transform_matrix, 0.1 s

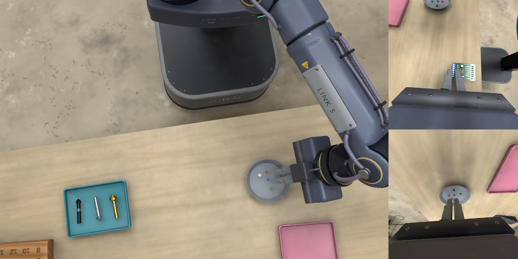R 588 -7 51, 1 -44 -90, 100 1 0, 5. L 523 220 22, 0 -56 -83, -100 1 0, 7. Camera 592 -191 777, -17 3 -99, 15 99 1
right matrix: -0.007 1.000 0.009 0.588 0.899 0.011 -0.437 -0.007 -0.437 0.005 -0.899 0.051; gripper: 0.005
left matrix: -0.007 -1.000 -0.002 0.523 -0.826 0.007 -0.564 0.220 0.564 -0.002 -0.826 0.022; gripper: 0.007

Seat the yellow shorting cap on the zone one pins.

right matrix: -0.009 1.000 0.002 0.568 0.997 0.009 -0.076 0.049 -0.076 0.002 -0.997 0.051; gripper: 0.000
left matrix: -0.006 -1.000 -0.002 0.524 -0.827 0.006 -0.562 0.220 0.562 -0.002 -0.827 0.021; gripper: 0.000
